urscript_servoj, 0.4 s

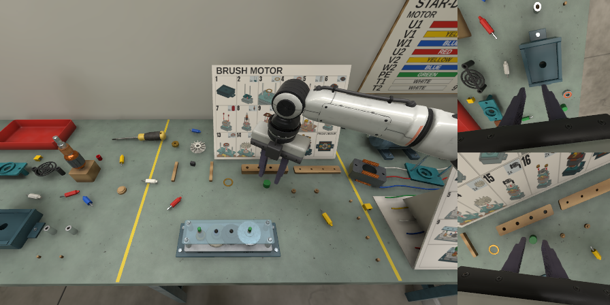R joints 78 29 -87 91 80 -87 92, 485 -121 54, 1 0 -100, -51 -86 -1, 38. L joints 106 88 -117 92 74 -80 -85, 377 619 76, 1 28 -96, -100 3 0, 38. Torso joints 381. Base. Head 0 48. Camera 149 0 529, 67 0 -74, 0 -100 0
servoj([1.3699, 0.5139, -1.5251, 1.5909, 1.3902, -1.5153, 1.6142]) # right
rq_move(180) # right
servoj([1.8486, 1.5326, -2.0503, 1.6111, 1.2893, -1.3922, -1.4766]) # left
rq_move(178) # left
set_torso([0.381])
set_base([0.000, 0.000, 0.0000])
set_head([-0.0004, 0.8387])

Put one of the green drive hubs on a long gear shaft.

servoj([1.3656, 0.5121, -1.5277, 1.5870, 1.3868, -1.5110, 1.6129]) # right
servoj([1.7749, 1.4713, -2.0601, 1.2153, 1.3469, -1.4153, -1.2457]) # left
set_torso([0.384])
